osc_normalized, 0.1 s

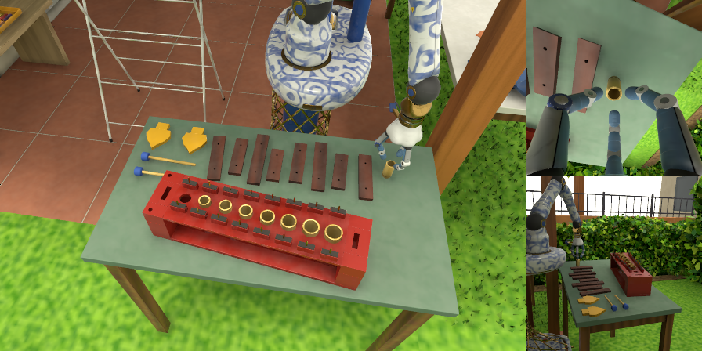R 349 286 82, 0 0 -100, 21 98 0, 38, tips 0 -27 147, 23 13 147, -23 14 146. Base. Camera 1091 16 901, -60 -9 -79, -15 99 0

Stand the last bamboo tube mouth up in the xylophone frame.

[0.000, 0.001, -0.047, 0.000, 0.000, 0.000, 0.50, 0.000, 0.000, 0.000, 0.000, 0.000, 0.000, 0.000, 0.000, 0.000, 0.000, 0.000, 0.000]
